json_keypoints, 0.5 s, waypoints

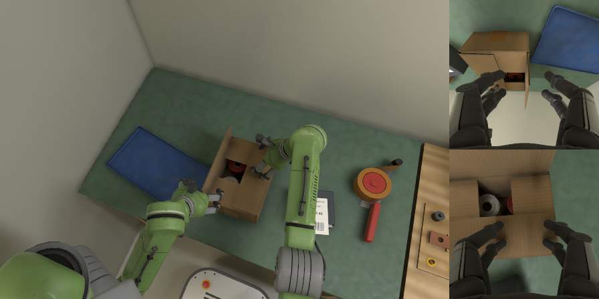R 566 14 988, 2 45 -89, 100 -5 0, 66, tips 18 -41 147, 18 41 147, -18 42 147, -18 -41 146. L 385 134 1054, 53 0 -85, 0 100 0, 66, tips 19 41 147, 18 -41 147, -18 -40 147, -18 41 147. Base. Camera 183 -72 1901, 38 21 -90, 37 -93 -6
{"right": {"points": [563.7, -40.1, 1095.1, 523.3, 16.1, 987.9, 609.6, 12.0, 988.1], "thumb": [18.4, -41.5, 146.5], "index": [18.4, 40.9, 146.8], "middle": [-18.4, 41.7, 146.5], "ring": [-18.4, -41.2, 146.4]}, "left": {"points": [321.2, 133.8, 1155.8, 385.3, 176.7, 1054.3, 385.3, 90.6, 1054.4], "thumb": [18.7, 41.2, 146.8], "index": [18.4, -40.9, 146.7], "middle": [-18.4, -40.4, 146.6], "ring": [-18.4, 40.8, 146.6]}, "base": [0.0, 0.0, 0.000]}

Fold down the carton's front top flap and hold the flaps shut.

{"right": {"points": [562.9, -39.6, 1084.7, 522.6, 17.1, 977.8, 609.4, 12.8, 978.0], "thumb": [18.4, -41.8, 146.5], "index": [18.4, 41.2, 146.9], "middle": [-18.4, 40.3, 146.8], "ring": [-18.4, -37.8, 147.7]}, "left": {"points": [322.6, 82.9, 1121.9, 386.2, 125.8, 1020.1, 386.4, 39.8, 1020.3], "thumb": [18.7, 41.0, 146.8], "index": [18.4, -41.4, 146.7], "middle": [-18.4, -40.8, 146.7], "ring": [-18.4, 41.2, 146.7]}, "base": [0.0, -0.1, 0.000]}
